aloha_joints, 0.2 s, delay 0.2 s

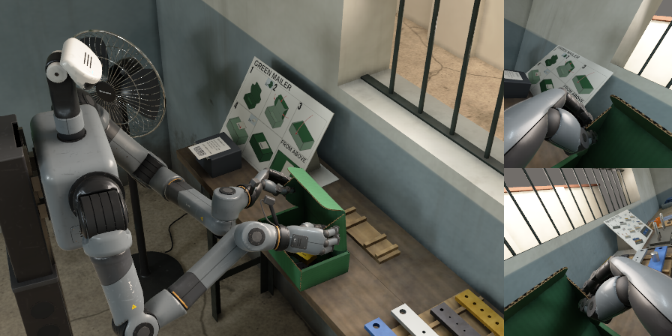R joints -1 19 -13 117 -22 -45 109, 620 -245 170, 79 45 -42, 54 -83 12, 1, tips 18 39 123, 25 59 126, 6 55 126, -13 47 120. L joints 35 5 -61 87 -42 -99 155, 595 -40 162, 89 -19 -42, -25 -96 -11, 0, tips 18 -39 123, 24 -58 125, 6 -54 125, -13 -48 120. Torso joints 680. Base. Camera -28 -1464 1414, 27 75 -61, 94 -35 -1
[0.614, 0.092, -1.061, 1.522, -0.733, -1.727, 2.705, 0.00, 0.018, -0.039, 0.123, 0.024, -0.058, 0.125, 0.006, -0.054, 0.125, -0.013, -0.048, 0.120, -0.021, 0.336, -0.232, 2.034, -0.380, -0.791, 1.905, 0.01, 0.018, 0.039, 0.123, 0.025, 0.059, 0.126, 0.006, 0.055, 0.126, -0.013, 0.047, 0.120, 0.680, 0.000, 0.000, 0.000]

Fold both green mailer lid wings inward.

[0.600, 0.095, -1.136, 1.482, -0.790, -1.728, 2.731, 0.00, 0.018, -0.051, 0.119, 0.023, -0.046, 0.121, 0.006, -0.048, 0.122, -0.013, -0.048, 0.120, -0.107, 0.275, -0.238, 1.999, -0.545, -0.630, 1.939, 0.00, 0.018, 0.052, 0.119, 0.023, 0.045, 0.121, 0.006, 0.049, 0.123, -0.013, 0.047, 0.120, 0.680, 0.000, 0.000, 0.000]
